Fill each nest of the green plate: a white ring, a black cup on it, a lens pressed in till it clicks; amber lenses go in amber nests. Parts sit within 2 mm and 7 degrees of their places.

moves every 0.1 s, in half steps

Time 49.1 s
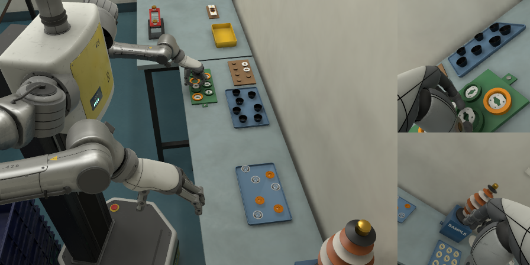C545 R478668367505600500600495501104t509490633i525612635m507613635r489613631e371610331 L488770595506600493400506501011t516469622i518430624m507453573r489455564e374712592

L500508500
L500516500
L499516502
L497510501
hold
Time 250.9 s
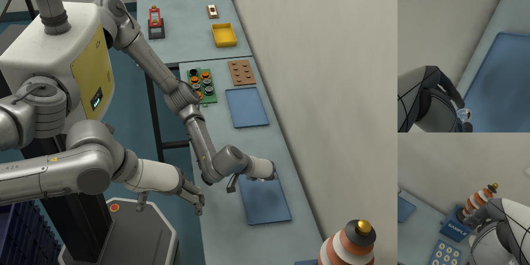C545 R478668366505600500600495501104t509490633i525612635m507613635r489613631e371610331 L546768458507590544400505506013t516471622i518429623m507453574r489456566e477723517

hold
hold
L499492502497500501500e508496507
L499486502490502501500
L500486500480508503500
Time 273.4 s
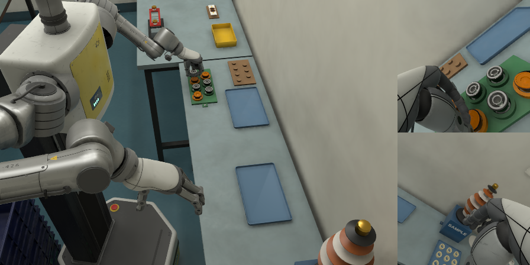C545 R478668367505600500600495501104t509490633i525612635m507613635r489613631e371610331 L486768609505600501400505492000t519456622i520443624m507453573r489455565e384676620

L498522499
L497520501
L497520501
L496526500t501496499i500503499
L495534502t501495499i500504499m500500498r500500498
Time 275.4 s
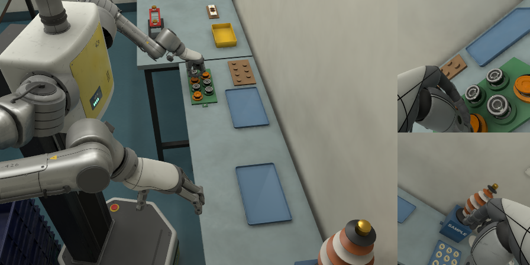C545 R478668367505600500600495501104t509490633i525612635m507613635r489613631e371610331 L490767608505600500400505492000t519455622i520444624m507452568r489453560e386676620

L552490480
L553496478
L541500483
L526500489
L512500495t500497499i500503499m500500501
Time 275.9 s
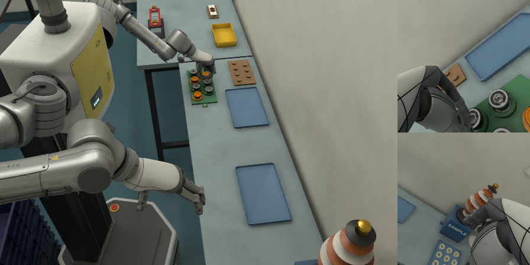C545 R478668367505600500600495501104t509490633i525612635m507613635r489613631e371610331 L501767603505600500400505492000t519455622i520444624m507452568r489453560e396679622

Lt500498499i500502499m500500503r500501502
L498498499m500501504r500501503
L498498499m500501504r500501504
Lr500501503
L500508500m500500502
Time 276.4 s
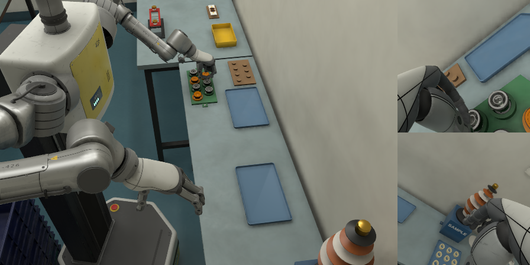C545 R478668367505600500600495501104t509490633i525612635m507613635r489613631e371610331 L501767603505600501400505492000t519456622i520443624m507453572r489455565e397680622

L500518500
L498522499
L498520499
L497520501
L495528502t501496498i501504498
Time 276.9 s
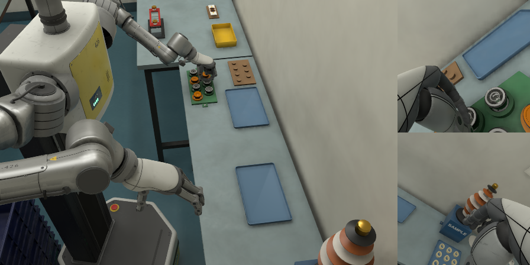C545 R477668366505600500600495501104t509490633i525612635m507613635r489613631e371610331 L501771603506600500400506492000t519456621i520444622m507453573r489455565e397684620

L495534502t501494499i501505499m500499498r500499498
L494540503m500500497r500499497
L494542503
L493542505m500500497r500499498
Lr500499498
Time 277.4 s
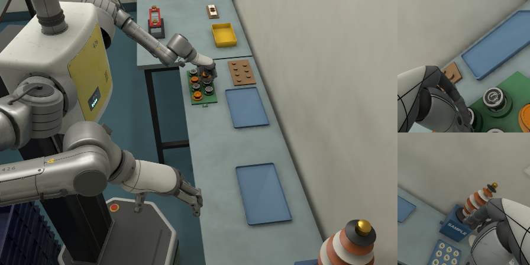C545 R477668366506600500600494501104t509490633i525612635m507613635r489613631e372610331 L501772602506600500400506493000t519455619i521445621m507452569r489454562e397685620

hold
L492534507
L492526507
L494518506
L494510506m500499499
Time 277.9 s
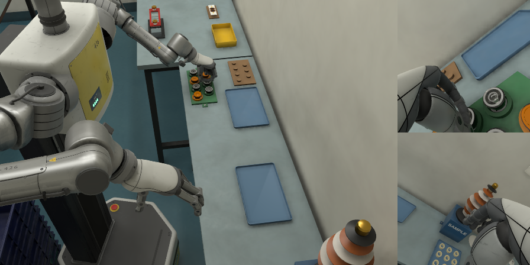C545 R477668366505600500600495501104t509490633i525612635m507613635r489613631e372610331 L501771603506600500400506492000t519455621i521445622m507452568r489453560e397684620

L495504504t500494500
L496500503t500494499i500505499
L495492502
L492480498
L478476486t501494498
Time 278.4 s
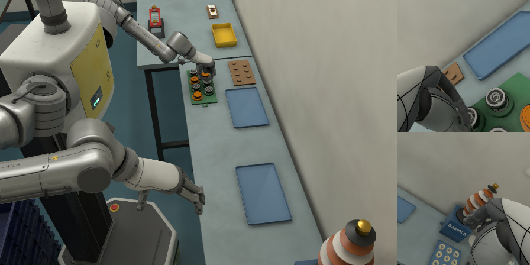C545 R478668367505600500600495501104t509490633i525612635m507613635r489613631e371610331 L500768603505600500400505492000t519456622i520444624m507451567r489453560e396682621

L460482474
L449490468
L449496468e457500488
L461502475
L473504483t501495498i501505498
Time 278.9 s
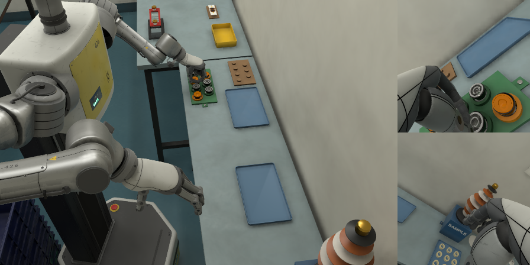C545 R478668367505600500600495501104t509490633i525612635m507613635r489613631e371610331 L489767595506600501400506492000t519456622i520444624m507451567r489453560e386681618

L486502492t501497499i501502499m500501502r500501501
Lt501498499m500501504r500501503
Lr500502503
Lm500500503r500501503
Lm500500502
hold
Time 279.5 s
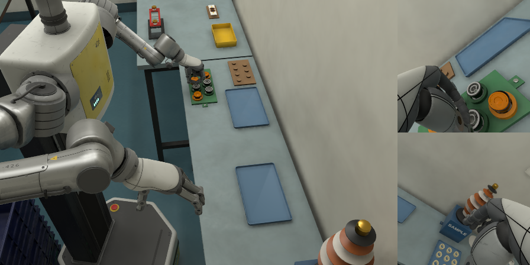C545 R478668367505600500600495501104t509490633i525612635m507613635r489613631e371610331 L488767595505600501400505492000t519456622i520444624m507452573r489455564e384682618

Lr500500501
Li500502499
Lm500500501
Lt500498499
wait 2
L500512500
L502522501
L500522500
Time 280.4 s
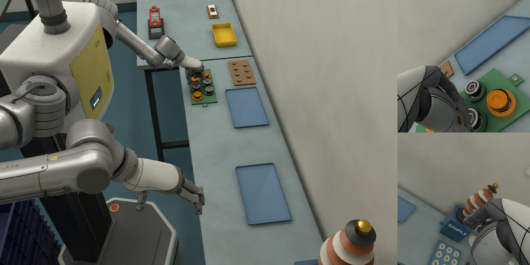C545 R478668367505600500600495501104t509490633i525612635m507613635r489613631e371610331 L488770595505600501400505492000t519456622i520443624m507452573r489455565e385684617

L498518499
L497522501i500501499
L495530502t501495499i501503499
L495536502t501495499i500504499m500500497r500499498
L494542503t501495500r500499497
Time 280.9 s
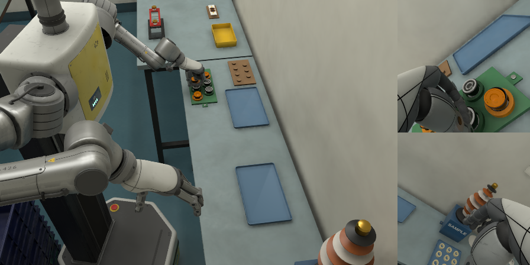C545 R477668366506600500600494501104t509490633i525612635m507613635r489613631e371610331 L489771594506600500400506493000t519455620i521445621m507452573r489455565e385686616

L494542506m500500497
L493542508m500500497r500499497
L493542508m500499497
hold
L493532508
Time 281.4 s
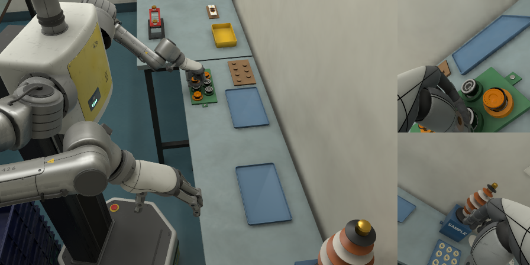C545 R477668366506600500600494501104t509490633i525612635m507613635r489613631e372610331 L489772594506600500400506493000t519455619i520445620m507451568r489453560e385686616

L494524506
L494516506
L494510506
L495504504t500495500i500505500
L496500503t500494500
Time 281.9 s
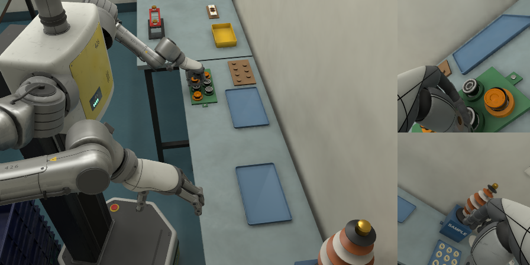C545 R478668366505600500600495501104t509490633i525612635m507613635r489613631e371610331 L489771595505600500400505492000t519455621i520444622m507451568r489453560e385685616

L502490501i501505499
L508480498
L526478489
L544482483t501494498i501506497
L553492478t501494498e555510512
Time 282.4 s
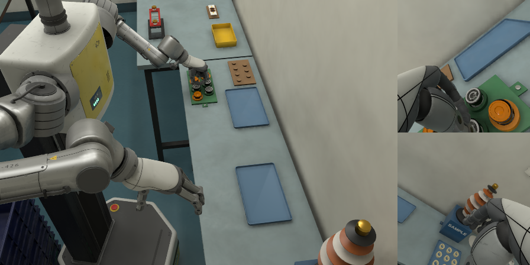C545 R478668367505600500600495501104t509490633i525612635m507613635r489613631e371610331 L494767593505600500400505492000t519455622i520444624m507451568r489453560e389685618

L551498477t501494498e553516506
L539500482t501494498
L524500490t501494498
L509500496t500497499i500503499m500500501r500500501
Lt500498499m499501503r500501502
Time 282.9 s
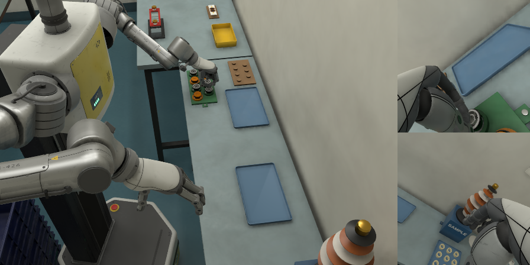C545 R478668367505600500600495501104t509490633i525612635m507613635r489613631e371610331 L503767589505600501400505492000t519455622i520444624m507451568r489453561e398688619

Lm499501504r500502503
Li501503498m500501504r500502503
Lm500500503
L500510500r500500502
L500520500i500502499
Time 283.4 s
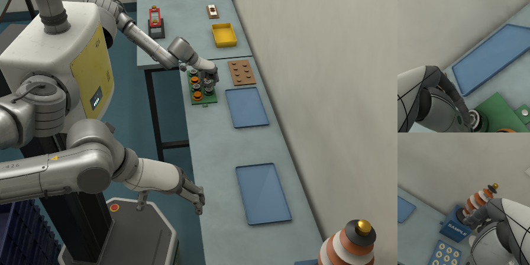C545 R478668367505600500600495501104t509490633i525612635m507613635r489613631e371610331 L503768589505600501400505492000t519456622i520443624m507453573r489455564e399688618

L500522500t500498499
L497518501
L495520502
L495530502t501495498i501504498
L495538502i501505499m500500498r500499498
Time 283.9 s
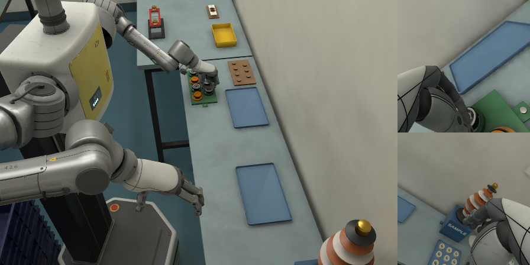C545 R477668366506600500600494501104t509490633i525612635m507613635r489613631e371610331 L503771589506600501400506492000t519456621i520444621m507452573r489455565e399692617

L494542503m500500497r500499497
L493542505
L493542505m500499497r500499497
Lt500495502i500505501
hold
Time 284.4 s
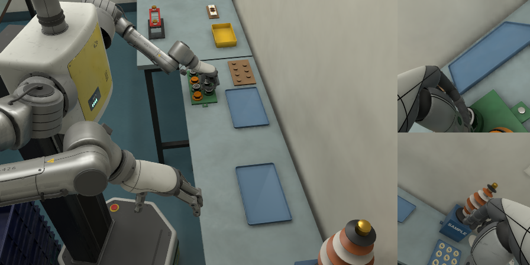C545 R477668366506600500600494501104t509490633i525612635m507613635r489613631e372610331 L503772588506600500400506493000t519455619i521445620m507452569r489453561e399692616

L493534508
L493524508
L494516506
L494510506m500500499
L495506504t500494500
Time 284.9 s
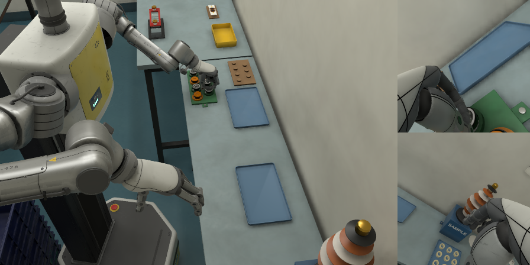C545 R478668366505600500600495501104t509490633i525612635m507613635r489613631e372610331 L503771589506600500400506492000t519455621i520445622m507451568r489453561e399691617

L496500503t500494499
L493490501
L488480496t501494498
L473478483t501494498i501506497
L456484472t501494498e468492496
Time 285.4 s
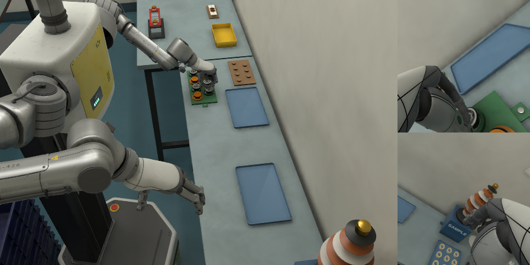C545 R478668367505600500600495501104t509490633i525612635m507613635r489613631e371610331 L501768588505600500400505492000t519456622i520444624m507451567r489453561e396689618

L447492467t501494498
L449498468t501494498
L461502476t501494498
L476502485t500496498i500503498
L488502493t501497499i501502499m500500502r500501501
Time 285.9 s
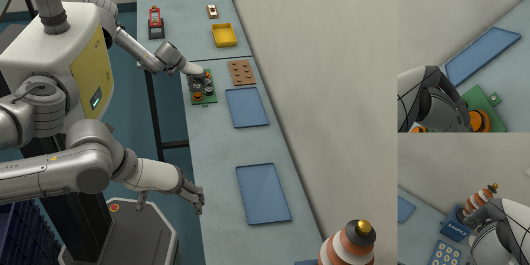C545 R478668367505600500600495501104t509490633i525612635m507613635r489613631e371610331 L490767581505600501400505492000t519456622i520444624m507451567r489453561e387690615

Lt501498499m500501504r500501503
Lm500501505r500501503
Lr500501503
Lm500500502
L489502508
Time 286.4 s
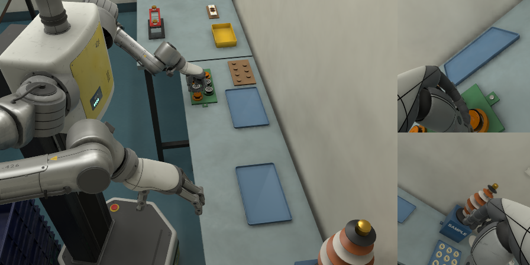C545 R478668367505600500600495501104t509490633i525612635m507613635r489613631e371610331 L490767581505600501400505492000t519456622i520443624m507452573r489455564e387690615

L482504516m500500501r500500501
L483508514
L493510505
L497510501
L500510500
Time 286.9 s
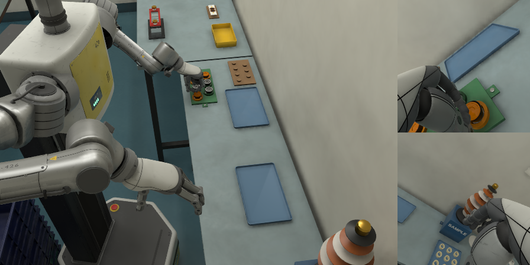C545 R478668367505600500600495501104t509490633i525612635m507613635r489613631e371610331 L487769583505600501400505492000t519456622i520443624m507452573r489455565e384690614

L498508499i500502499
L498506499t500498499
L497506501
Li500501499
L497506501t501496499i500503499
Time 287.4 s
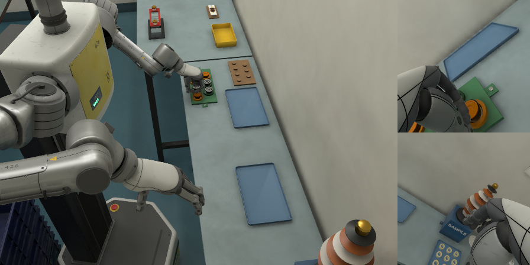C545 R478668367505600500600495501104t509490633i525612635m507613635r489613631e371610331 L487771583506600500400506492000t519456622i520444623m507452573r489455565e384691613

Lt501494498i500505498m500500498r500500498
L499500502m500500497r500499497
L499496502i501505498m500500497
L499490502m500500497r500499497
L500484500t501494498m500499498
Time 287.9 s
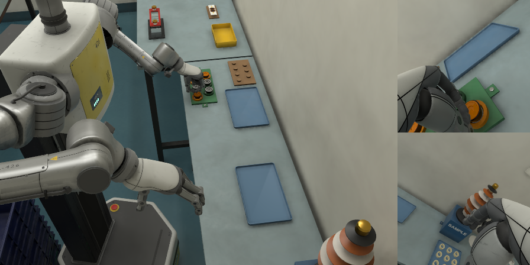C545 R478668367505600500600495501104t509490633i525612635m507613635r489613631e371610331 L487769583505600500400505492000t519456622i520444623m507452570r489454561e384690614

L507484492t501493498m500499498
L515488485t501494498
L514492487i501506498
hold
hold
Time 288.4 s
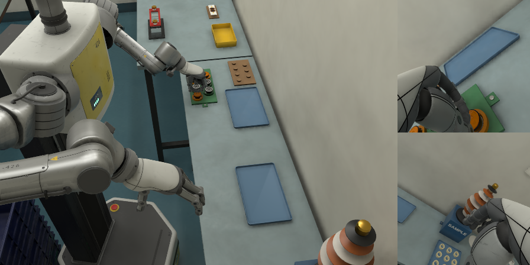C545 R478668367505600500600495501104t509490633i525612635m507613635r489613631e371610331 L490767580505600501400505492000t519456622i521444624m507451568r489454561e387690614

Lt501498499i500502498m500500501
L497502501m500501503r500501502
L499510502m500501504r500501503
L499518502i500502499r500501503
L499520502t500498499m500500502r500501502
L497520501r500500502
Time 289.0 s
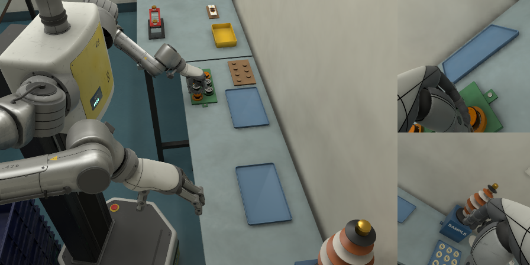C545 R478668367505600500600495501104t509490633i525612635m507613635r489613631e371610331 L490770581505600501400505492000t519456622i520444623m507452572r489455564e386692613

L497522501m500500501r500500501
L496530500t501495499i501504499e500516491
L495536502m500500498r500499498e500516491
L494542503t501495500i500504500m500500497r500499497
L494544506
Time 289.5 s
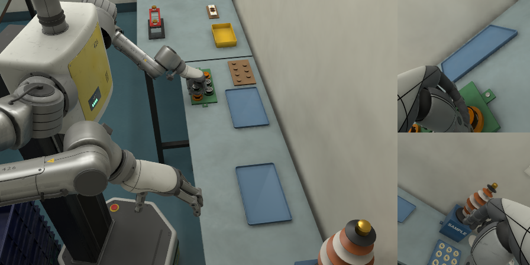C545 R477668366506600500600494501104t509490633i525612635m507613635r489613631e371610331 L490772580507600500400507493000t519455619i521445620m507452571r489454563e387693613

Lt501495501m500499497r500499497
Li500505501
hold
L495534509
L495524509
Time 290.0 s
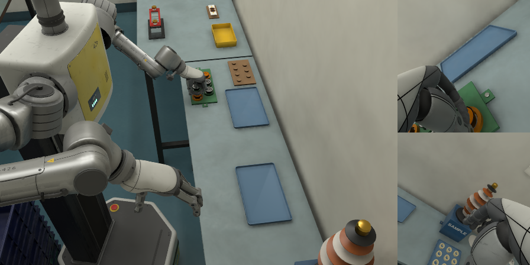C545 R477668366506600500600494501104t509490633i525612635m507613635r489613631e372610331 L490772580506600500400506493000t519455619i520445620m507451568r489453560e387693613

L496516507
L496510507t500494501
L495506504t500494500
L495500504
L496496503
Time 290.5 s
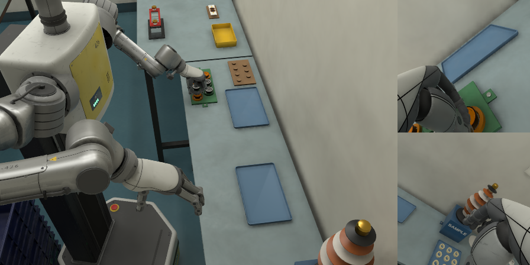C545 R478668367505600500600495501104t509490633i525612635m507613635r489613631e371610331 L490771580505600500400505492000t519456622i520445623m507452568r489453560e387692613

L499490502t501493498
L500484500t501493498
L498480499t501493498
L497486501
Li501506497
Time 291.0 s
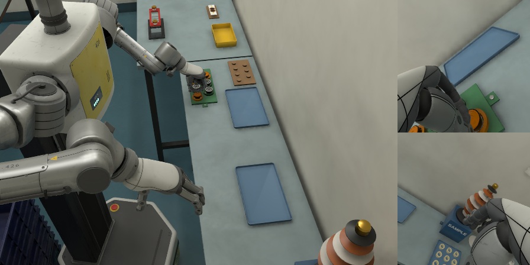C545 R478668367505600500600495501104t509490633i525612635m507613635r489613631e371610331 L490767581505600500400505492000t519456622i520444624m507452568r489453560e387690615

hold
hold
L498494499t501497498i501503497r500500501
L497486501t499508500i499491500m500501505r500502505
L496476503t497520500i498479500m500501510r500503508
L494468506t496523500i497476500m500501507r500500507
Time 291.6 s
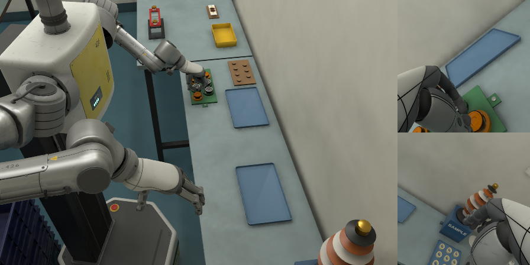C545 R478668367505600500600495501104t509490633i525612635m507613635r489613631e371610331 L490765581505600501400505492002t517463622i519436624m507453573r489455565e387688616

L491458513i498483500m499500507r500501506
L485452524r500501504
L474450536
L464452549t500500501i500501500
L456458565t500499500i500501500e456410510
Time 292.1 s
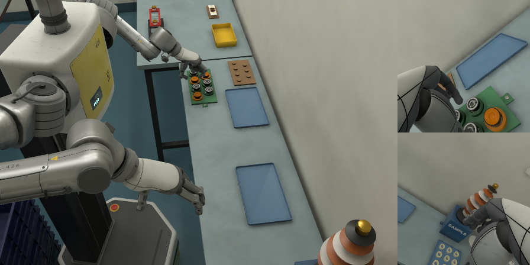C545 R478668367505600500600495501104t509490633i525612635m507613635r489613631e371610331 L485753588505600500400505492027t515480622i517419624m506453580r489457571e381673620

L449466573
L448474574
L452482572
L459490564e450476480
L464494553e441518466
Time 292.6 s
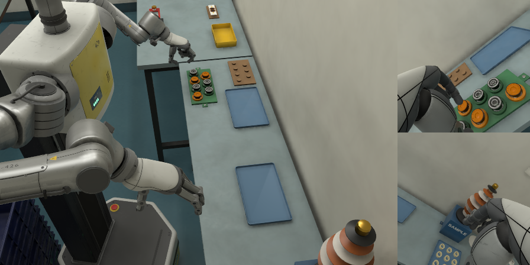C545 R478668367505600500600495501104t509490633i525612635m507613635r489613631e371610331 L473747606505600500400505492026t515478622i517420624m506453580r489457571e370656618

L471496541e447534464
L476498532e457528470
L483500523e475522479
L491500513e488512489
L496498507e494506494
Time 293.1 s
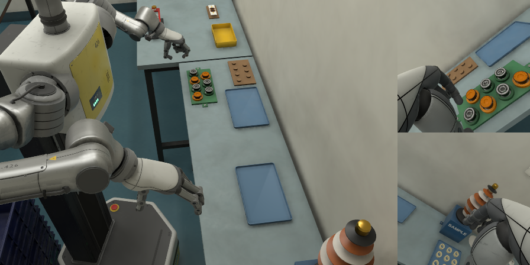C545 R477668367505600500600495501104t509490633i525612635m507613635r489613631e371610331 L468746614506600500400505492026t515478622i517420624m506453580r489457571e360661612

hold
L498500499
hold
hold
hold
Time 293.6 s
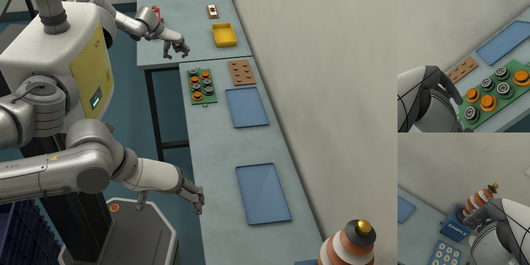C545 R478668367505600500600495501104t509490633i525612635m507613635r489613631e371610331 L467746614505600501400505492026t515478622i517420624m506453580r489457571e360662611

hold
hold
hold
hold
hold
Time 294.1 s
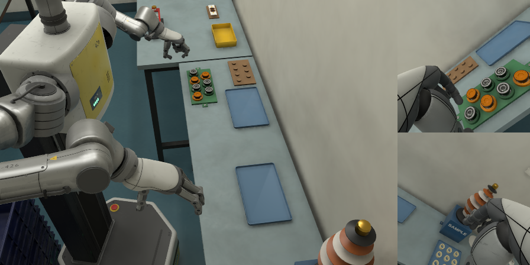C545 R478668367505600500600495501104t509490633i525612635m507613635r489613631e371610331 L467746614505600501400505492026t515478622i517420624m506453580r489457571e360662611

done
